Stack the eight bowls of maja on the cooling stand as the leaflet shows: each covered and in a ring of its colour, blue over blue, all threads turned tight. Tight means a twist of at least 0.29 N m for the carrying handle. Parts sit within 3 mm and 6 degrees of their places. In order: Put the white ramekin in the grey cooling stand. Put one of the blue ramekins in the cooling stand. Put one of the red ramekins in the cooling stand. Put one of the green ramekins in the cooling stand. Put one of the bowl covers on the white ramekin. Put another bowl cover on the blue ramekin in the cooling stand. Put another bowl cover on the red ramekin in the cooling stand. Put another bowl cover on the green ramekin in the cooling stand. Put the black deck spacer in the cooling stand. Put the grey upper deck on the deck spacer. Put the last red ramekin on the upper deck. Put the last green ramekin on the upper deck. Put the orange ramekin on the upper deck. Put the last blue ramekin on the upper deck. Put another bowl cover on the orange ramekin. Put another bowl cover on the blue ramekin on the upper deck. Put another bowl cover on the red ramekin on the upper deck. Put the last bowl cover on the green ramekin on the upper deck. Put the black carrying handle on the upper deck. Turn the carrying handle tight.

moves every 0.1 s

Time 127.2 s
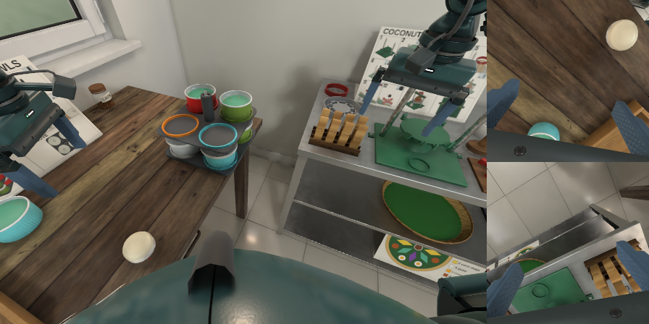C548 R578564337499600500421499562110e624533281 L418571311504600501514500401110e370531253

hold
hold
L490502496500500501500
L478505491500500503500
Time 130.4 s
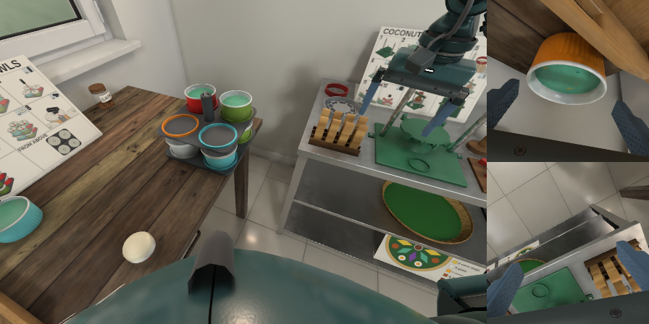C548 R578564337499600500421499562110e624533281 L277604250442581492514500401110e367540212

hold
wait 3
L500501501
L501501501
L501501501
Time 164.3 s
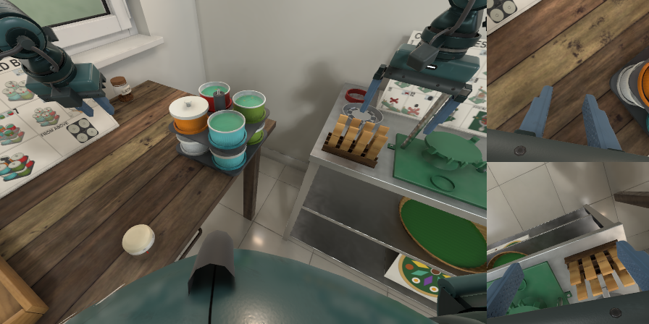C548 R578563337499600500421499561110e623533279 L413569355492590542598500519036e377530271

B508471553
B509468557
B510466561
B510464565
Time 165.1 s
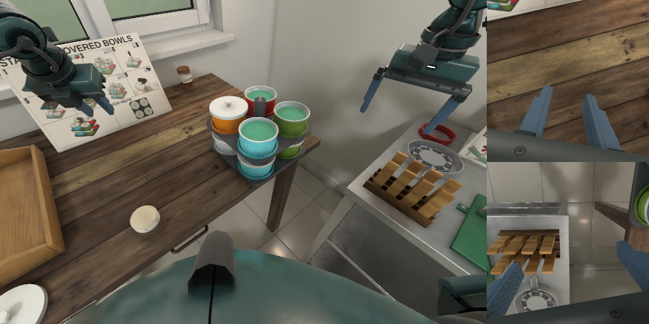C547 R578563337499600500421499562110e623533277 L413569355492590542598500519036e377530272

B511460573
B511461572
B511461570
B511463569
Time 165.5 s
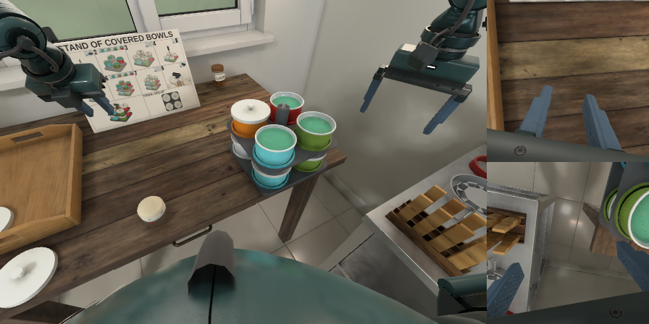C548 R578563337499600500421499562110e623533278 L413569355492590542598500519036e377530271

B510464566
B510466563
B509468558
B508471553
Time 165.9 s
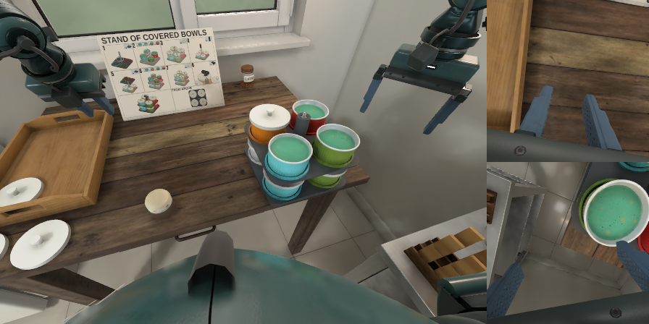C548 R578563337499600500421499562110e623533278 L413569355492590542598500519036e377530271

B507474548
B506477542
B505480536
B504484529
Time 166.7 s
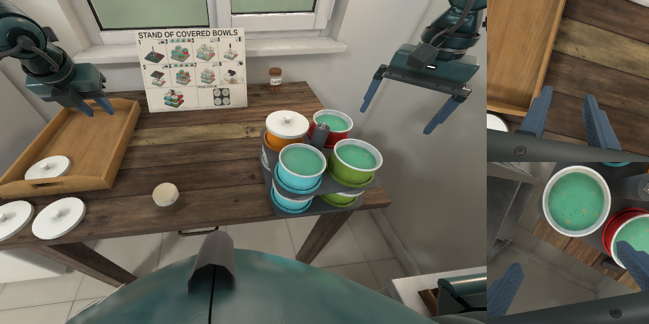C548 R578563337499600500421499561110e623533281 L413569355492590542598500519036e377530269

hold
hold
hold
L499501499500501500500
L492504495500506500500
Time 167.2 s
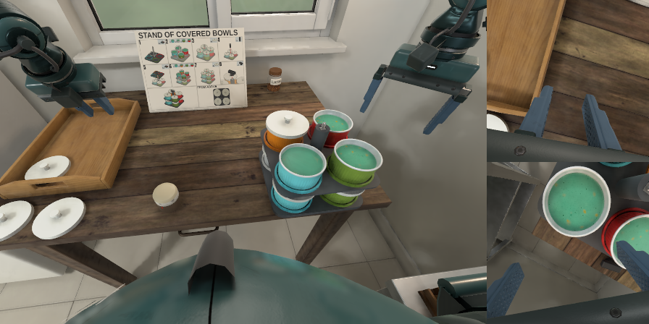C548 R578563337499600500421499561110e623533281 L413569355492590542598500518036e377530269

L482509489500512500500
L470515481500519500500
L462520475500525500500
L458523472500529500500
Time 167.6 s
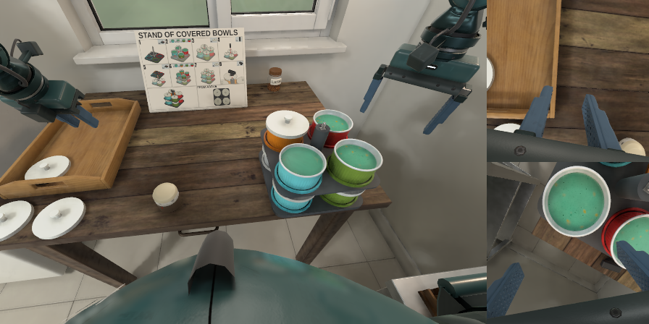C548 R578563337499600500421499562110e623533281 L402575347503590543600500493036e371534256

L457523471500530500509
L456523471500530500500
L456523471500530500500
L456523470500531500500
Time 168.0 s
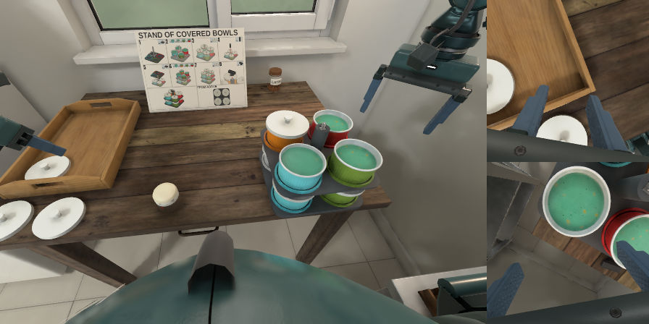C547 R578563337499600500421499562110e623533281 L384584335520590538588500453045e366538240

L456522470500531500500
L456522470500530500500
L456523469500530501500
L456523469500531501500
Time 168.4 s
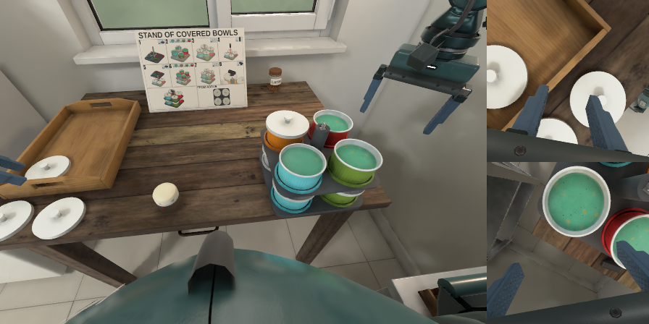C548 R578563337499600500421499562110e623533281 L365594323534590527560501420045e366540236

L456523469500531500500
L456523470500530500500
L459523472500527501500e504506526
L471522480500519501500e505505522
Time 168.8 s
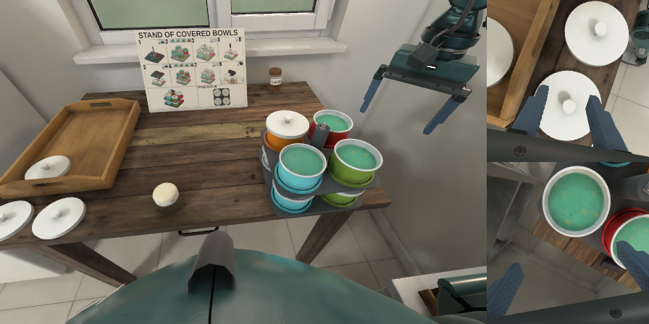C548 R578563337499600500421499561110e623533281 L348604310542590511523501403045e367542244

L485519490500510501500
L494513496500504501500
hold
hold
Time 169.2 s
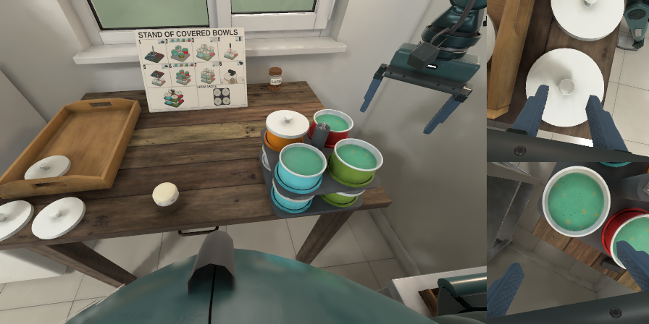C548 R578562337499600500421499562110e623533281 L343609307542590507514501401045e368544248

hold
L504509501
L508517502499500500500
L510521502
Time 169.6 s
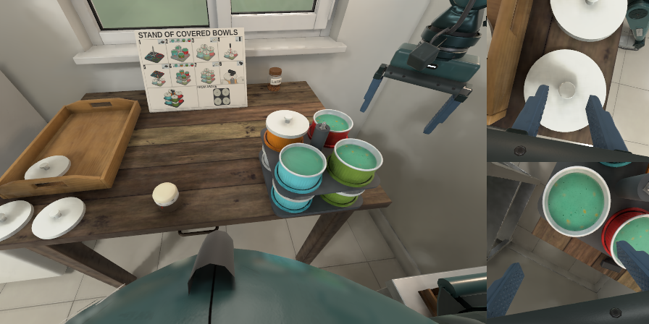C547 R578562337499600500421499562110e623533281 L345612308542590507514501401045e368545248

L508517502
L505511501
hold
hold
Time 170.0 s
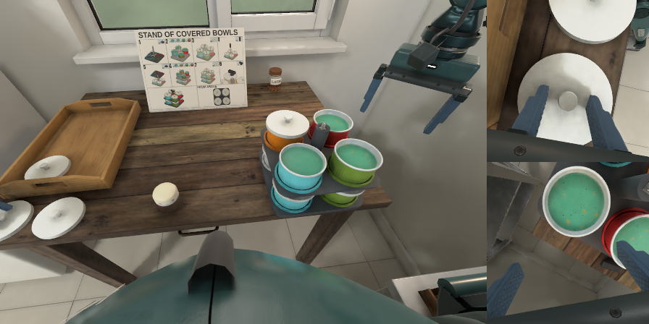C548 R578562337499600500421499561110e623533281 L347617308542590506514500401045e368546248

L500499500500501500467
hold
L500500500
hold
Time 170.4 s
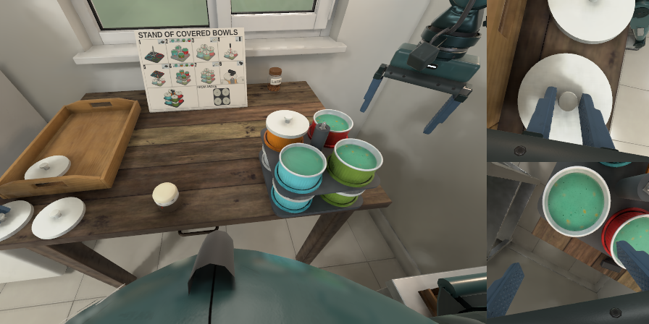C548 R578562337499600500421499561110e623533281 L347617308542590506513500401023e369546248

hold
hold
L500498500
L500489500
L501476500
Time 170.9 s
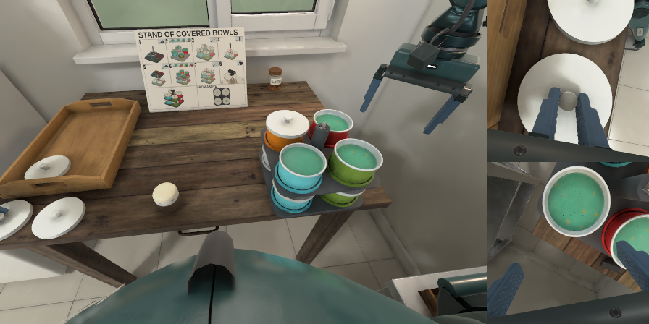C548 R578562337499600500421499562110e623533281 L347615308542590506513500401020e368546248

L506461501
L514453501
L529457503
L543465504
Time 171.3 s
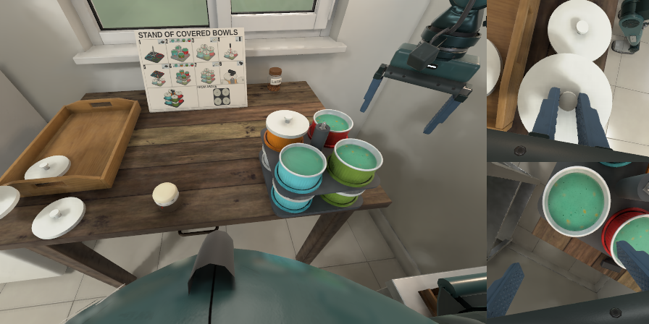C548 R578562337499600500421499562110e623533281 L353598309542591506513501401020e366540240

L552471505
L554473505
L554474505
L554474506
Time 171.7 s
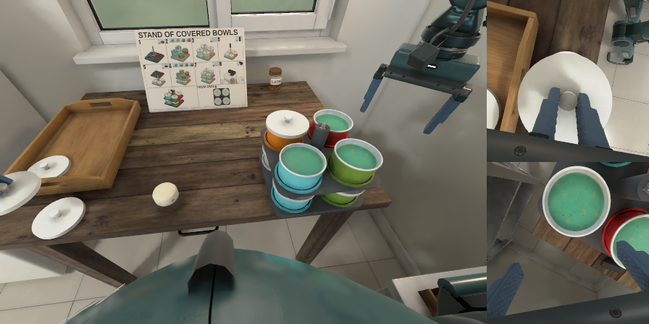C548 R578562337499600500421499562110e623533281 L372588310541591506513501401020e366538234

L555476506
L556478506
L556481505e502495511
L557483506e503495515
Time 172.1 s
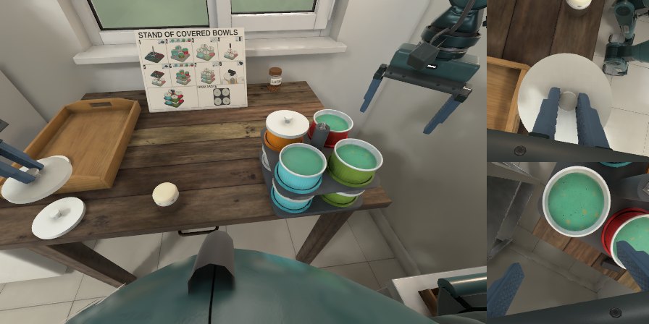C548 R578562337499600500421499562110e623532281 L395578313542591506513501401020e366537236

L558487506500500500500e503495519
L558490505e504497524
L559492506e506495528
L559495506
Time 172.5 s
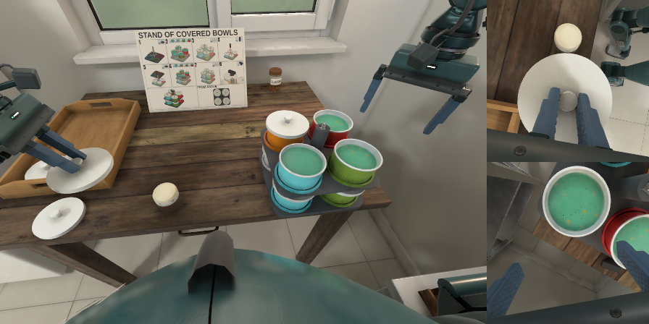C548 R578563337499600500421499562110e623533281 L419573315541591506513500401020e368535246

L559497506
L559499505
L559500505
L560500506e521494542
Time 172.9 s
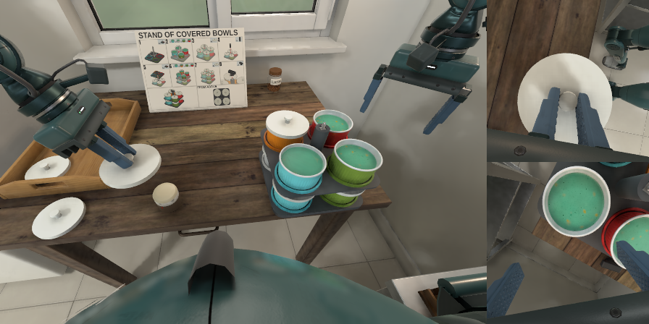C548 R578563337499600500421499562110e623533281 L447572318541591506513500401020e373534262

L560499506e525490542
L560499506
L559500506
L559500506
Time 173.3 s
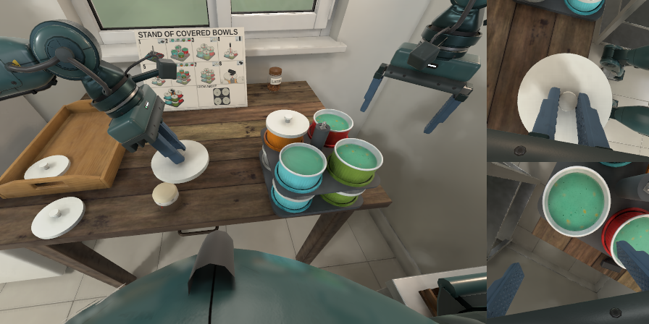C548 R578562337499600500421499562110e623533281 L469572320541591505513500401020e385530280

L559500506
L559500505
L559499506e546492531
L559499506e548491527
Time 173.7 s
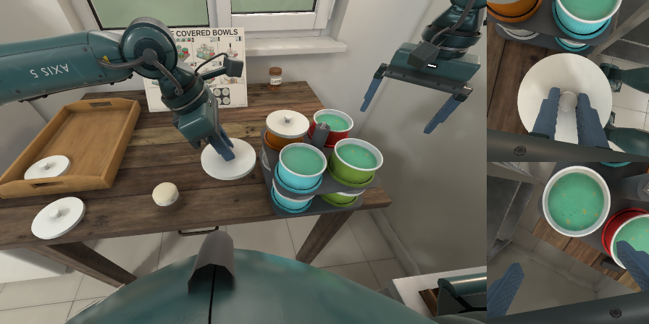C548 R578562337499600500421499562110e623533281 L496572323542591505513500401020e404528295

L559499506
L559500506
L558500506
L555500506
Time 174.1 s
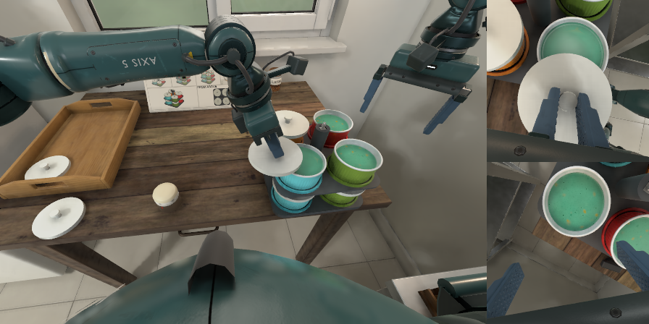C548 R578563337499600500421499562110e623533281 L521572325542591505513500401020e426526303

L543499505
L529499504
L514499503
hold
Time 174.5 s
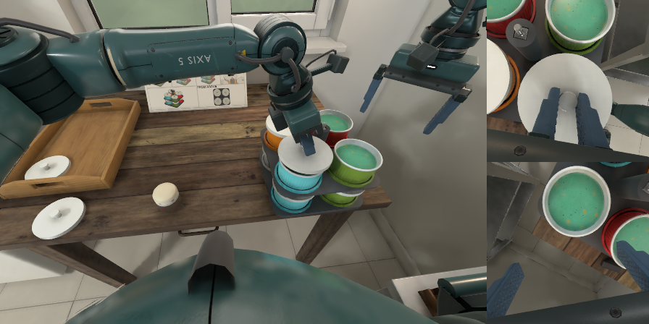C548 R578563337499600500421499562110e623533281 L535572327542591505513500401020e439526305

hold
hold
hold
L499505501
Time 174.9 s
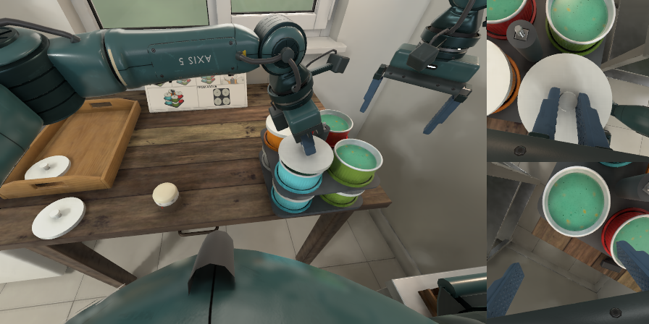C548 R578563337499600500421499561110e623533281 L535572327542591505513500401020e439526305

L499510501
L499511501
L500509501
L500509500
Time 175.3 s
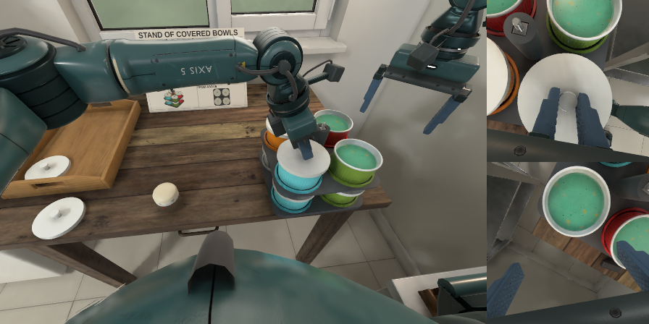C548 R578563337499600500421499562110e623533281 L534576327542591506513500401020e439528305

L500508500
L500505500
hold
hold
L500501500500500500516
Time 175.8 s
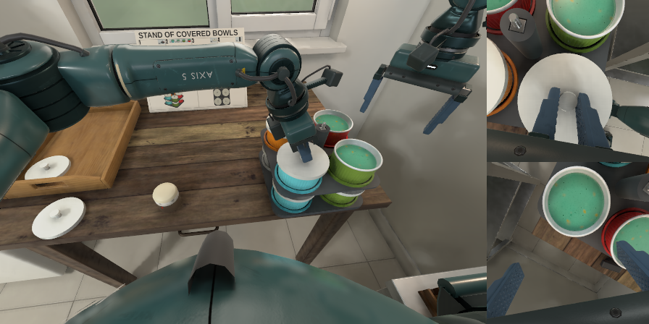C547 R578563337499600500421499562110e623533281 L534578327542590505513500401020e439529306

hold
hold
hold
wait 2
L499493500
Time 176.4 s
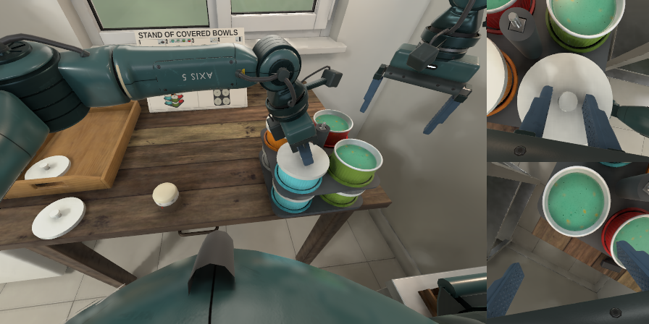C548 R578563337499600500421499562110e623533281 L534578327542590505513500401036e439529306

L498482500
L487480499
L468488497500501500500
L451500496500502500500
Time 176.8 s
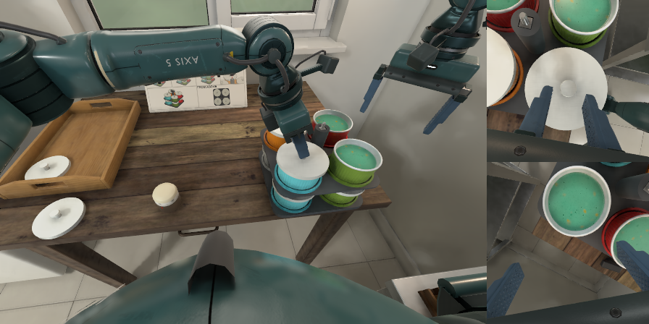C547 R578563337499600500421499561110e623533281 L531572327542591506513500401036e433526305

L444509495500503499500
L443514494500503500509e447508485
L443515494500503500500
L443515494499503500500
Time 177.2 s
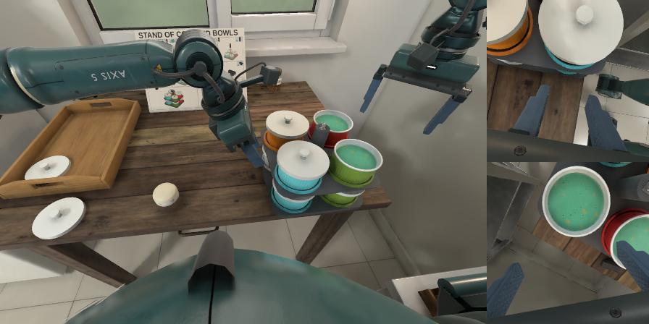C548 R578563337499600500421499561110e623533281 L505576324543590505509501400045e410530299

L443516494499503500500
L443516494499503501500
L443515494500503501500
L443515494500503501500
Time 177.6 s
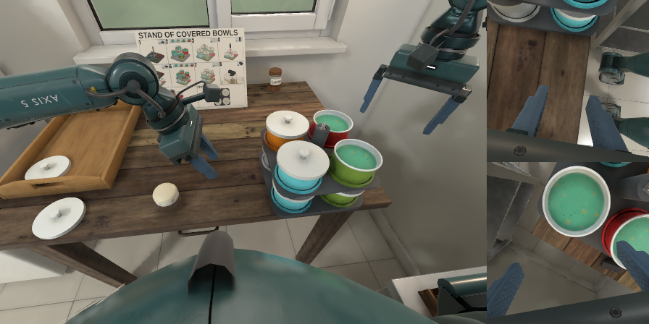C548 R578563337499600500421499561110e623533281 L481583322543590503505501400045e391536286

L443515494500503500500e465506462
L444515494
L444514494500502500500
L443514495499503501500
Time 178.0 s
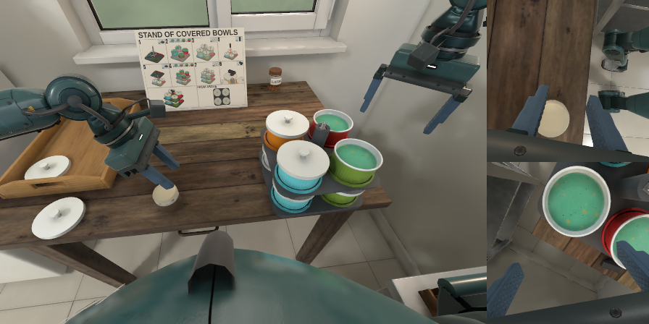C548 R578562337499600500421499562110e623533281 L458589319543590502501501400045e377538270

L443515495499503501500
L443515495500503500500
L443515494500503500500
L443515494500503501500
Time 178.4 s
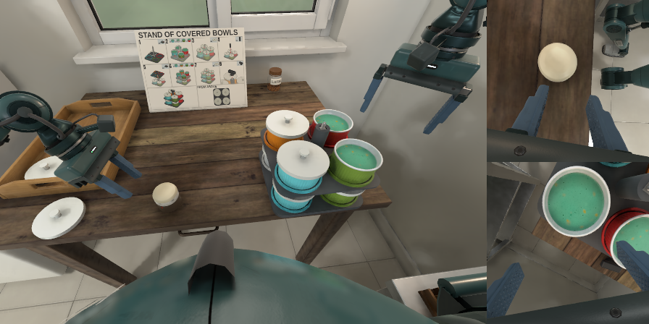C547 R578562337499600500421499562110e623533281 L434595317543590500497501400045e370541254

L444514494
L444514495500502500500
L443515495500503500500
L444515494500503500500e497499486
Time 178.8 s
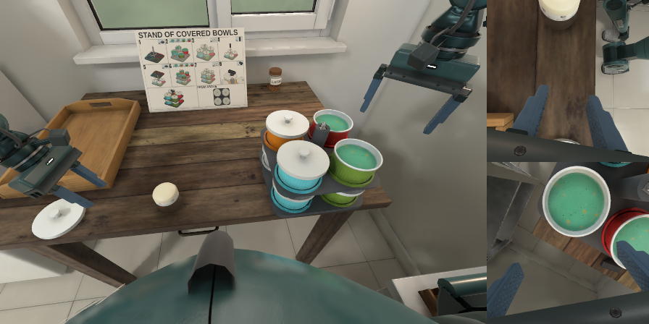C547 R578562337499600500421499562110e623533281 L413600315543590498494501400045e367542244

L443514494500503501500e498498489
L444514494500503501500e499500493
L445515495500503501500e499500498
L453513496500502500500e501502501
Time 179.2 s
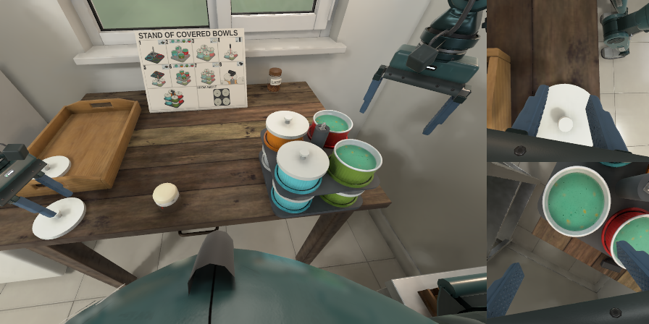C547 R578563337499600500421499562110e623533281 L387607312543590496489501401045e367542241

L465508497
L480506497500501500500
L492502499500501501500
hold
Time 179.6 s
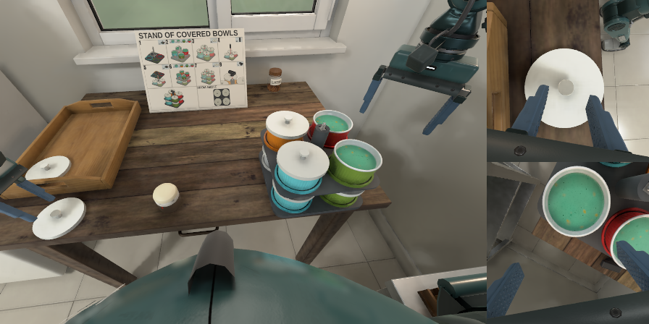C548 R578563337499600500421499561110e623533281 L377610311543590496488501401045e367543242

hold
hold
L504508501
L508516501
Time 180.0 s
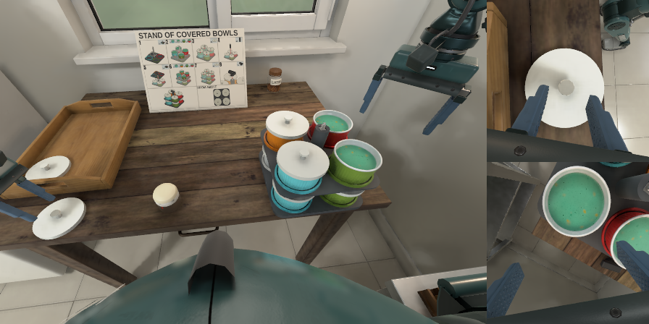C547 R578563337499600500421499562110e623533281 L377610311542591496488501401045e367543242

L510520500
L508517499
L505510499
hold
